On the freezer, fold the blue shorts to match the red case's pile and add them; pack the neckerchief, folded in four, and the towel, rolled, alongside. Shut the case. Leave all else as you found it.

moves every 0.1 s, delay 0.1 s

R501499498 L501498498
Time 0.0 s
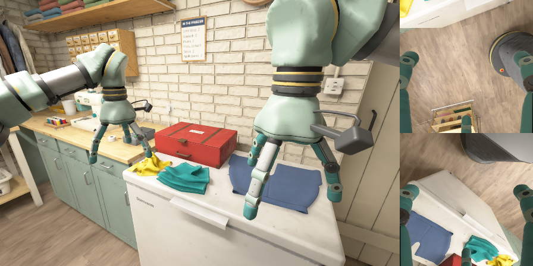C519 R530543310500600500404500529142t500418647i571541647m429541647e588507278 L442554365500600500596500471142t500582647i571459647m429459647e401519313 E517520

R501497498 L501497498
R501493498e499495501 L501492498e503494502
R501486499e499488501 L501486499e502488502
R500479499e499480502 L501478499e502480502
R500472498e499474501 L501471498e503474502
R501466498e498470499 L501466498e504469501
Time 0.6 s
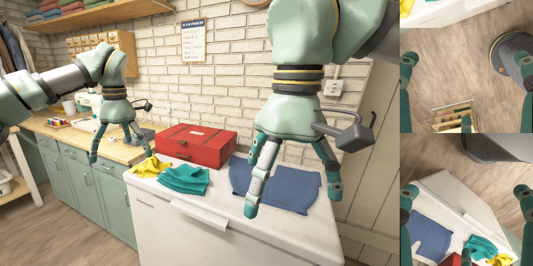C519 R530543310500600500404500529142t500418647i571541647m429541647e588507278 L442553365500600500596500471142t500582647i571459647m429459647e401519313 E517520

R501467498e498471500 L501467498e504470501
R501470499e499472500 L500469498e503472502
R501471499e499473501 L500470498e503472502
R501471499e499473501 L500470499e503472502
R501472498e500474501 L501472499e502473502
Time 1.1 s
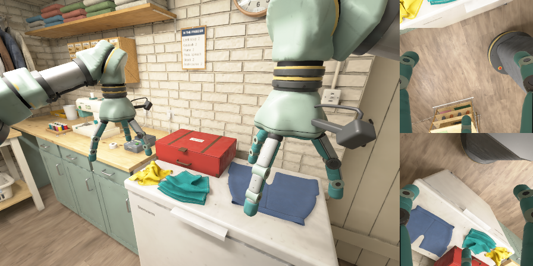C519 R530541310500600500404500529142t500418647i571541647m429541647e588506277 L442552365500600500596500471142t500582647i571459647m429459647e402518313 E517520

R500472498e500474501 L501472498e502474502
R501473498e500474501 L501472498e502474502
R501471498e499473501 L501471498e503473502
R501472498e499474501 L501471498e503473502
R501472498e499474501 L501471498e503474502
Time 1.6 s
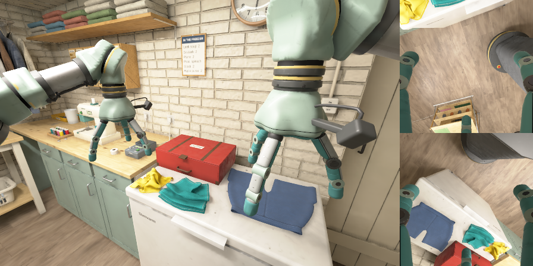C519 R530541310500600500404500529142t500418647i571541647m429541647e588506277 L442552365500600500596500471142t500582647i571459647m429459647e402518313 E517520

R500473498e499475502 L501473498e502475502
R500473498e500475502 L501473499e502475503
R500474498e500475503 L501474499e501475503
R501478499e502477504 L500477498e500477503
R501484499e502484504 L500483498e500483503
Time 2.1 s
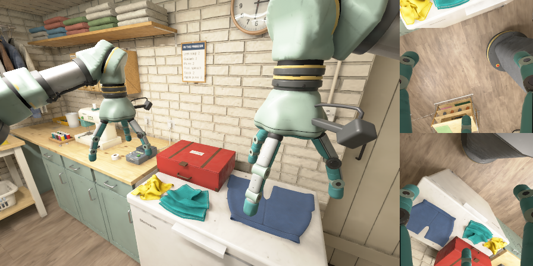C519 R530541310500600500404500529142t500418647i571541647m429541647e588506277 L442552365500600500596500471142t500582647i571459647m429459647e402518313 E517520

hold
hold
hold
R501498498
hold
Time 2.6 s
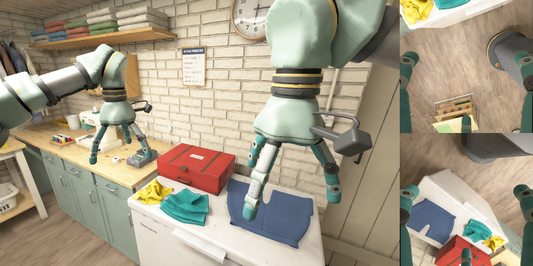C519 R530543310500600500404500529142t500418647i571541647m429541647e588507278 L442554365500600500596500471142t500582647i571459647m429459647e401520313 E517520

hold
hold
B502502499
B508508497
B515515493
B523522490
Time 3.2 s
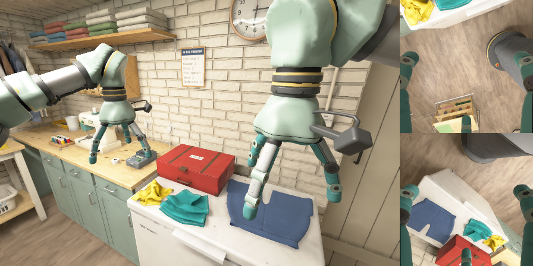C519 R530543310500600500404500529142t500418647i571541647m429541647e588507279 L441553366500600500596500471142t500582647i571459647m429459647e400520314 E517520

B530529487
B536535485
B541540483
B545543481
B548546480
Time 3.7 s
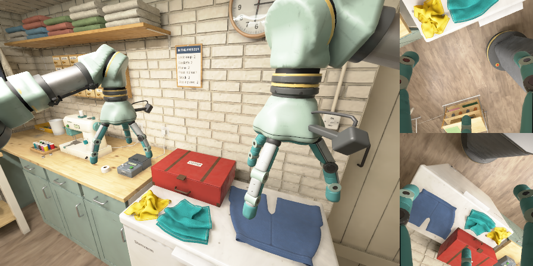C519 R530543311500600500404500529142t500418647i571541647m429541647e589507276 L442554366500600500596500471142t500582647i571459647m429459647e402520310 E517520

B549547479
B550548479
B550548479
L502498498 B548547479
B545544480
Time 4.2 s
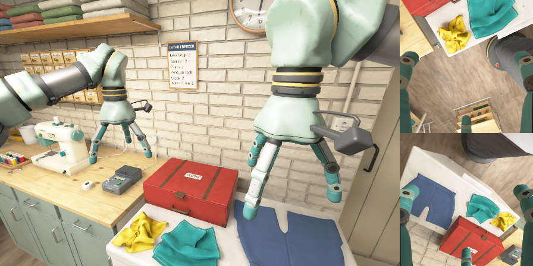C519 R530543310500600500404500529142t500418647i571541647m429541647e590507275 L442554365500600500596500471142t500582647i571459647m429459647e402519309 E517520

B542540482
B537536485
B531530487
B524524489
B518517492
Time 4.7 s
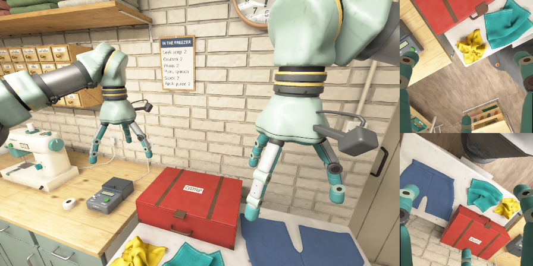C519 R531543309500600500404500529142t500418647i571541647m429541647e590507275 L442554365500600500596500471142t500582647i571459647m429459647e402519309 E517520

B510510496
hold
hold
hold
hold
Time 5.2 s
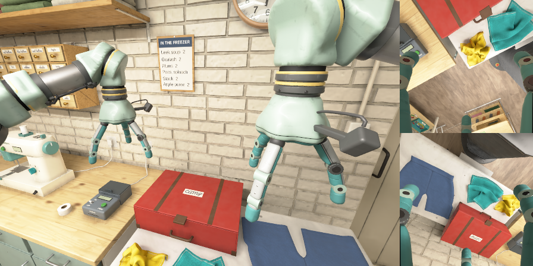C519 R530543309500600500404500529142t500418647i571541647m429541647e589507277 L442553364500600500596500471142t500582647i571459647m429459647e401519313 E517520

hold
hold
hold
hold
hold
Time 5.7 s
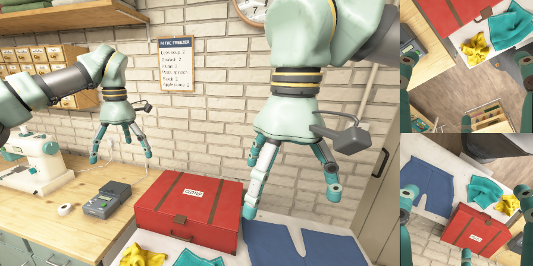C519 R530543310500600500404500529142t500418647i571541647m429541647e588507278 L442554365500600499596500471142t500582647i571459647m429459647e401519313 E517520

hold
hold
hold
hold
E497506
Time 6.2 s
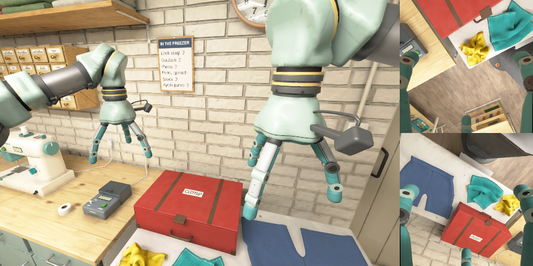C519 R530543310500600500404500529142t500418647i571541647m429541647e588507278 L442554365500600500596500471142t500582647i571459647m429459647e401519313 E517520

E484526
E465557
E448585
E441596
E448586
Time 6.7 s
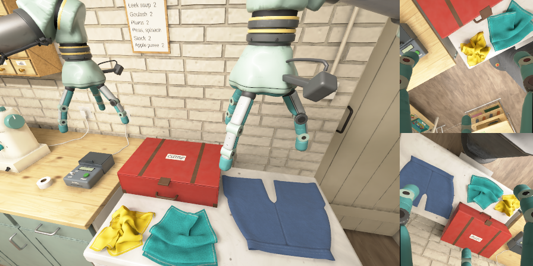C533 R517538315500600500401500515142t500418647i571541647m429541647e580502292 L422548357500600500599500485142t500582647i571459647m429459647e389514299 E509534

E466557
hold
hold
hold
hold
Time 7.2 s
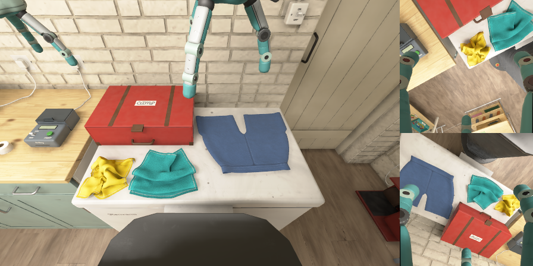C547 R504533320500600500400500500142t500418647i571541647m429541647e569497307 L403543347500600500600500500142t500582647i571459647m429459647e380509285 E500548

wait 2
L503502499502500499500t500496500i496502500m504502500
L505507499503501498500t500488500i489506500m511506500
L507513499505501496500t500488500i490506500m510506500
L509517500507501495500t500490500i491506500m509506500
L510521500508501494500t500493500i491506500m509506500
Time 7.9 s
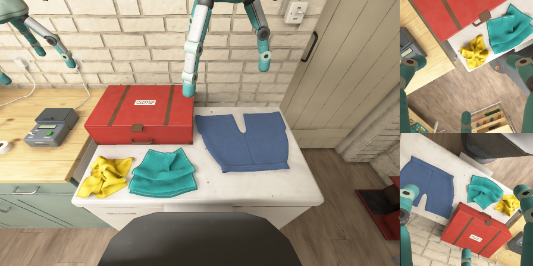C547 R504533320500600500400500500142t500418647i571541647m429541647e569497307 L404546347503600503600497500125t500570647i561465647m439465647e378512284 E500548

L511523501509501494500t500495500i490506500m510506500
L512525501510502493500t500495500i490505500m510505500
L513525501510502493500t500494500i490505500m510505500
L513525501510502493500t500493500i490505500m510505500
L513525501510501493500t500492500i490506500m510506500
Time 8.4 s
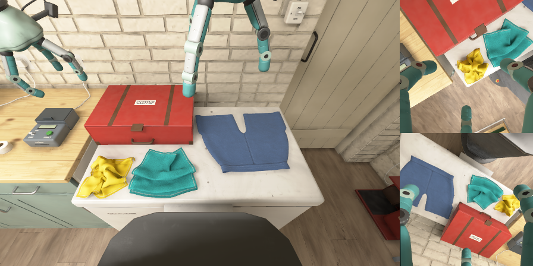C547 R504533320500600500400500500142t500418647i571541647m429541647e569497307 L409557349512598516599488496098t500561647i547473647m453473647e371523282 E500548

L512525501510501493500t500491500i490506500m510506500
L512525500510502493500t500491500i490506500m510506500
L512525500510502493500t500492500i489506500m511506500
L512526501510502493500t500491500i495503500m505503500
L513526501510501493500t500488500i495503500m505503500
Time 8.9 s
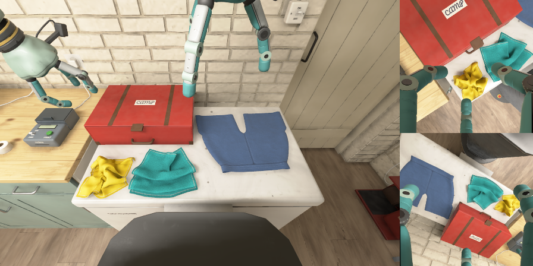C547 R504533320500600500400500500142t500418647i571541647m429541647e569497307 L414568350522593529598480492066t500548647i533481647m467481647e365535278 E500548

L513526501510502493500t500488500
L513525501510502493500t500498499i495503499m505503499
L512525501510502493500t500490497i485509495m515509495
L512525501510502493500t500496499i496502499m504502499
L512526501510501493500t500487498i489506496m511506496
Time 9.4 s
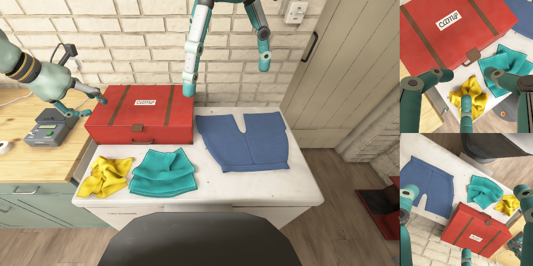C547 R504533320500600500400500500142t500418647i571541647m429541647e569497307 L419579351531586541595472486042t500535645i523487645m477487645e361544272 E500548

L512526501510501493500t500500501i507496502m493496502
L512526501510501493500i507496502m493496502
L513526501510502493500
L512526501510502493500t500502501
L513526501510502493500
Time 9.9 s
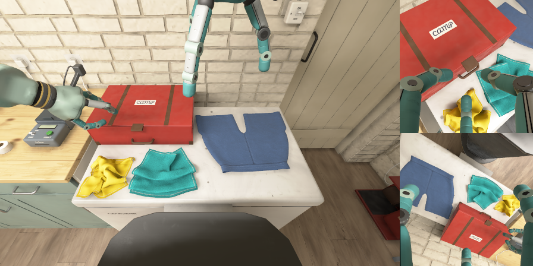C547 R504533321500600500400500500142t500418647i571541647m429541647e569497307 L424590353540575552592465480048t500533646i527484646m473484646e358551266 E500548

L512526501510502493500
L513526501510502493500
L512526501510502493500
L513526501510502493500
L512526501510501493500
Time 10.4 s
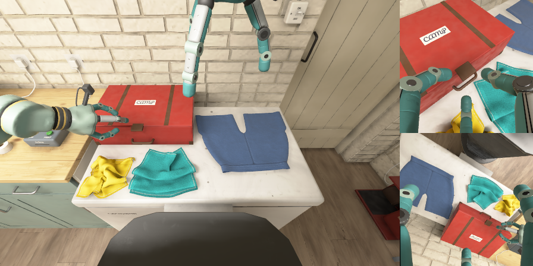C547 R504533321500600500400500500142t500418647i571541647m429541647e569497307 L428601354548563561587460472049t500533647i528484646m472484646e357557263 E500548

L513526502510501493500
L513525502510502493500
L513524501510502494500
L511523501509502494500
L510519500507501495500
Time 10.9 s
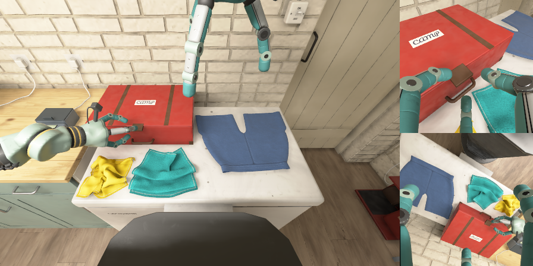C547 R504533321500600500400500500142t500418647i571541647m429541647e569497307 L433611356555549567582456464049t500533647i528484646m472484646e358565262 E500548

L508515500506501496500
hold
L503504499
hold
hold
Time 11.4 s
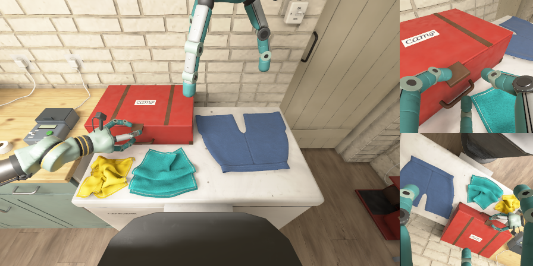C547 R504533321500600500400500500142t500418647i571541647m429541647e569497307 L435616356558542570580455461049t500533647i528484646m472484646e359571262 E500548

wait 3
L502498497
L503497497
hold
hold
L502498498
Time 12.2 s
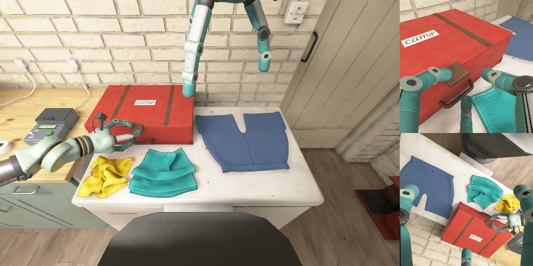C547 R504533321500600500400500500142t500418647i571541647m429541647e569497307 L436616356558542570580455461049t500533647i528484646m472484646e359572262 E500548

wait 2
L503500502
L504501506
L505502511
L505502515
L505501518
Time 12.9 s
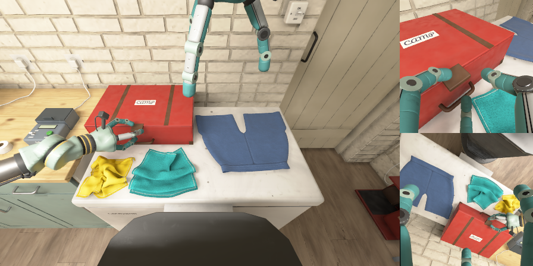C547 R504533321500600500400500500142t500418647i571541647m429541647e569497307 L437617358558542570580455461049t500533647i528484646m472484646e360573264 E500548

L505499519
L504499517e507496519
L503498513e506496516
L502493507e503493511
L502489502
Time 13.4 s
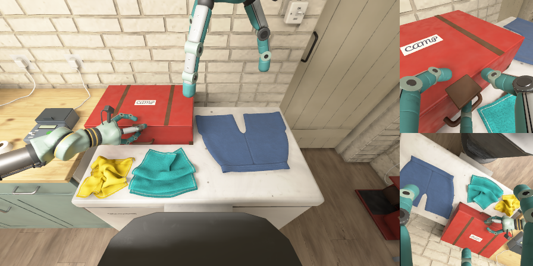C547 R504533320500600500400500500142t500418647i571541647m429541647e569497307 L438617366558542570580455461049t500533647i528484646m472484646e363572270 E500548

L502486500
L502486499
L501484499
L501481499
L501475500
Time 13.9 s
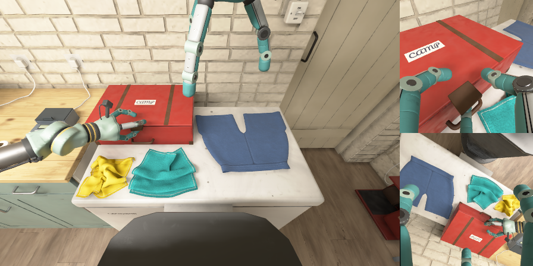C547 R504532320500600500400500500142t500418647i571541647m429541647e569497307 L438612366558542570580455461051t500533647i528484646m470483647e362569271 E500548

L502471501
L502468502
L502469503m503501499
L502477503
L502487501
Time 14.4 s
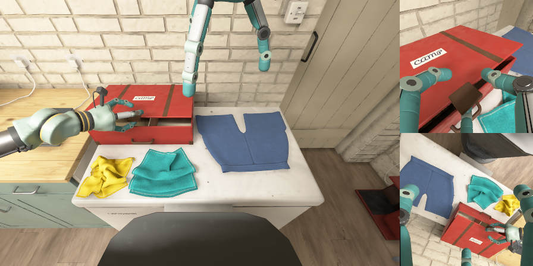C547 R504532320500600500400500500142t500418647i571541647m429541647e569497307 L438601368558542570580455461051t500533647i528484646m470483647e361563272 E500548

Lm503501499
Lm503501500
hold
Lm504500500
L501494500
L501487502
L501478505
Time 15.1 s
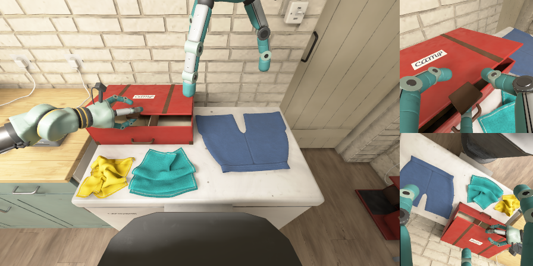C547 R504532320500600500400500500142t500418647i571541647m429541647e569497307 L438599368558542570580455461050t500533647i528484646m471483647e361562272 E500548

L502471508e502485508
L502464512501498499500e503483510
L502460515501495499500e504487511
L501458518502493498500e506492513
L501458519503491498500m502501499e507495514
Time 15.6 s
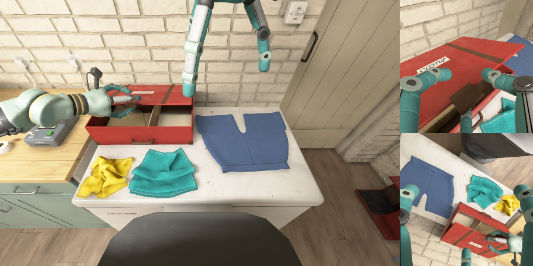C547 R504533320500600500400500500142t500418647i571541647m429541647e569497307 L438588372557542571580454462050t500533647i528484646m472483647e362557274 E500548

L501458521503491498500e508493516
L501459521503490498500
L502459523503490498500
L501461524504490498500
L501462526504490499500m501500500
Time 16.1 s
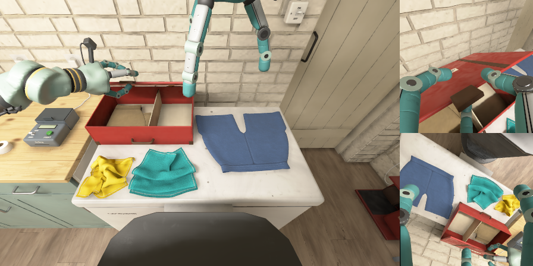C547 R504532320500600500400500500142t500418647i571541647m429541647e569497307 L437572381549537579583453471049t500533647i528484646m472484646e365554280 E500548

L501464528504491499500m501500500
L501466530504491499500
L502467531504491499500
L502469532503490499500
L502471534503490498500m501500500
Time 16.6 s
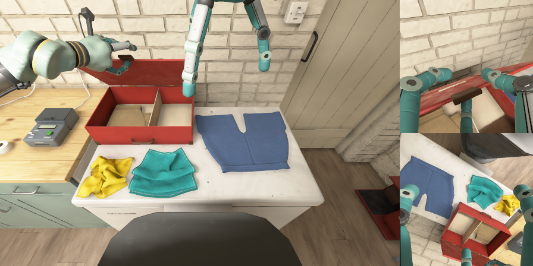C547 R504532320500600500400500500142t500418647i571541647m429541647e569497307 L437557394538532586586453480050t500533647i528484646m472484647e370551289 E500548

L501473535504490499500e524489527
L501475537504490499500e525490526
L501477538504490499500
L502479539504490499500
L502482539504490499500
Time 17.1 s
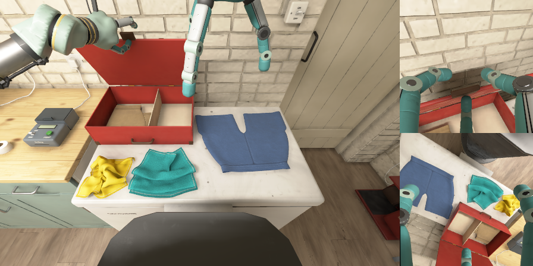C547 R504532320500600500400500500142t500418647i571541647m429541647e569496307 L436547409526528592587452489050t500533647i528484646m472483647e380546300 E500548

L502484540504490500500
L502487538504491500500
L502489534503492500500m500500499
L502492525503494500500m499500500
L502495514m499500500
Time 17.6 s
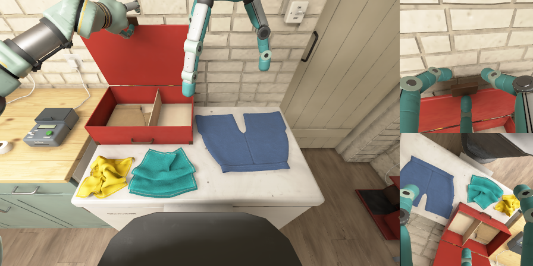C547 R504532320500600500400500500142t500418647i571541647m429541647e569496307 L436541426514523596587451498050t500533647i528484646m472483646e393545310 E500548

L501497505501498500500
hold
hold
hold
L502498505501498500500
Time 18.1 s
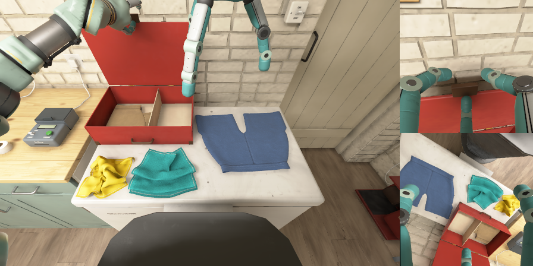C547 R504532320500600500400500500142t500418647i571541647m429541647e569496307 L436540430511522597587451501050t500533647i528484646m471484646e397544312 E500548

L502497512501497500500
L502497518502496500500
L502497520502496500500
L502497518502496500500
L502498516501496500500
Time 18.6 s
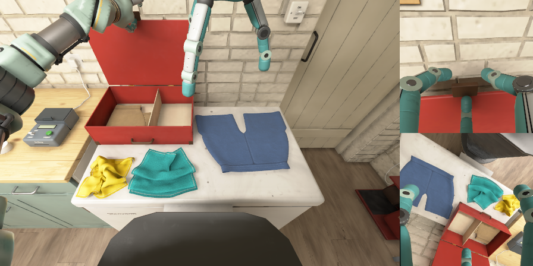C547 R504532320500600500400500500142t500418647i571541647m429541647e569496307 L436539436507520598587451504050t500533647i528484646m471484646e402544315 E500548

L502498514501496500500
L501498513502496500500
L501498512
L501499512502497500500
L501499513501497500500
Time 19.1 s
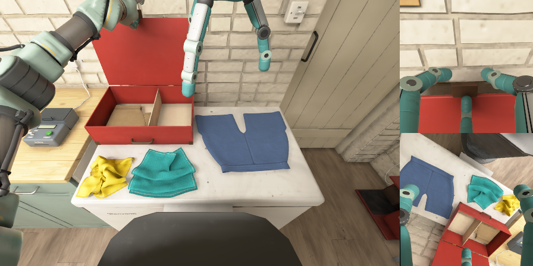C547 R504532320500600500400500500142t500418647i571541647m429541647e569496307 L436539443502518598587451507050t500533647i528484646m471484646e410544319 E500548

L502499512
L502499508
hold
hold
hold
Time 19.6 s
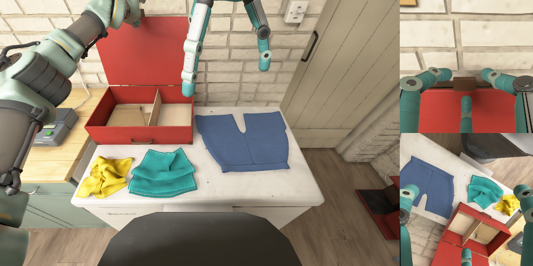C547 R504532320500600500400500500142t500418647i571541647m429541647e568496307 L436539447500518598587451509050t500533647i528484646m471484646e418543322 E500548

hold
hold
hold
L501499495
hold
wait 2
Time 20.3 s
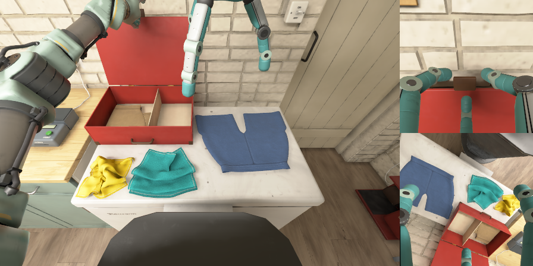C547 R504532320500600500400500500142t500418647i571541647m429541647e569496307 L436539447500517598587451509050t500533647i528484646m471484646e418543322 E500548

hold
hold
L501499488t500502500i502499500m499499500
L501499478t500504500i504498500m497498500
L500499467t500505500i505497500m496497500
L501498461e461496483
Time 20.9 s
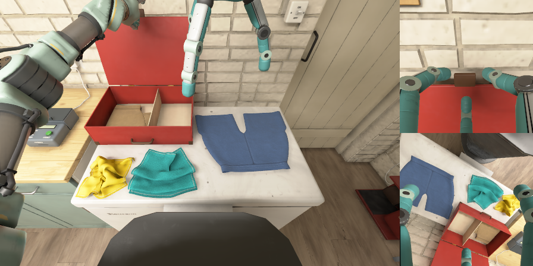C547 R504532320500600500400500500142t500418647i571541647m429541647e568496306 L436540443500518598587451509055t500536647i530482647m470482646e414544320 E500548

L501498462t500506500i506497500m494497500e464481481
L502499469e475470485
L504501476500500500500e485464487
L506502481e496453488
L502501483e502445487
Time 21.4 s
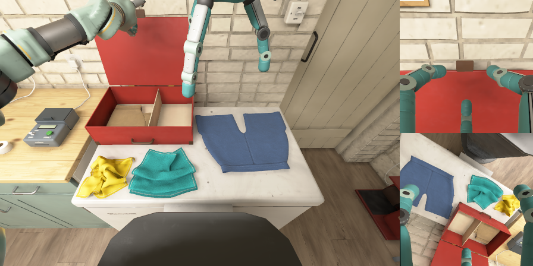C547 R504532320500600500400500500142t500418647i571541647m429541647e569497307 L437540431500517599587451508068t500542647i536479647m464479646e400537314 E500548

L497501488e505456490
L494500492
hold
L499500498499500500500
hold
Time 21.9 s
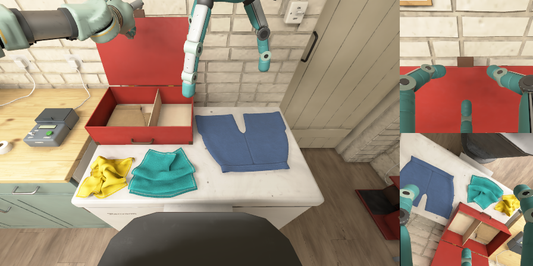C547 R504532320500600500400500500142t500418647i571541647m429541647e569497307 L436540428500517599587451508069t500542647i537479647m463479646e399522309 E500548

hold
hold
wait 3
L501498499
hold
hold
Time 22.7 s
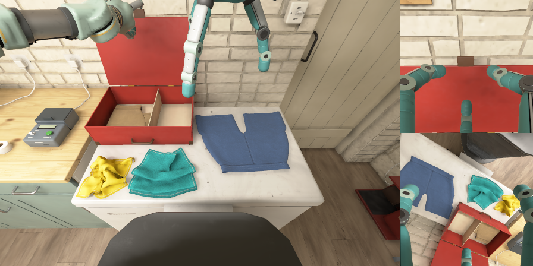C547 R504532320500600500400500500142t500418647i571541647m429541647e569496307 L436541428500517598587451509069t500542647i537479647m463479646e399522309 E500548

hold
L501501496497501500500t500501500i501499500m499499500
L500505493494502501500t500503500i503498500m497498500
L499511488489504501500
L498516483486506501500t500504500i503498500m497498500
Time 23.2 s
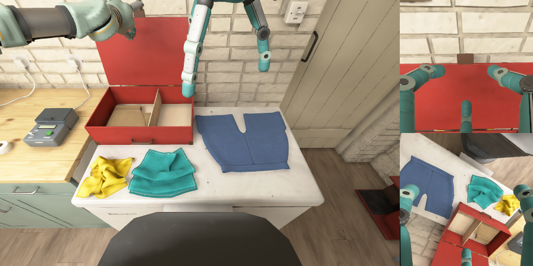C547 R504533320500600500400500500142t500418647i571541647m429541647e569496307 L436542427501521598587451510072t500544647i538478647m462478646e399521309 E500548

L497519479483508501500t500504500i503498500m497498500
L495523476481509502500t500504500i503498500m497498500e491491490
L495525474480509502500t500504500i504498500m496498500e488498491
L495528472480509502500t500503500e487503492
L495531470481507502500t500505500i504498500m496497500e489502493
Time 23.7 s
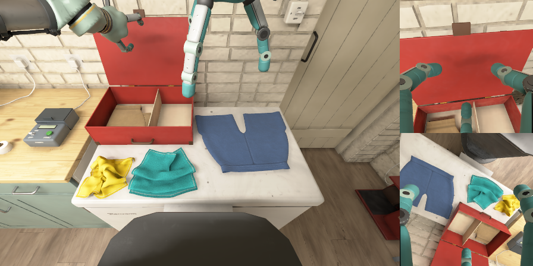C547 R504533320500600500400500500142t500418647i571541647m429541647e569497307 L434552418510545589589456512082t500549647i542475647m458476646e395516304 E500548

L494533468483506502500i503498500
L493535465484505503500t500505500i505497500m495497500
L492536463484504503500
L490538462484504504500t500505500i505497500m494497500e485511493
L489539461484503504500m497498500e484514493
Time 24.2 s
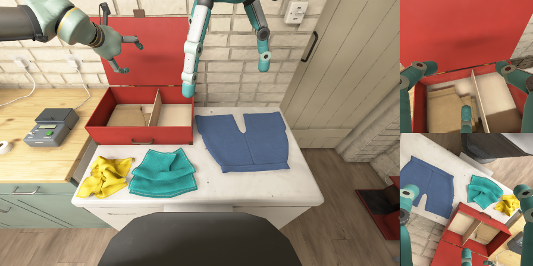C547 R504533320500600500400500500142t500418647i571541647m429541647e569497307 L431567405515565575591462514095t500555647i548472647m452472646e389517300 E500548

L488540461485503503500t500506500i505497500m495497500e484514492
L489537462486503503500t500503500i503498500m497499500
L490533467489503502500t500504500i504498500m496498500
L493525473491502502500
L496516482e493511498
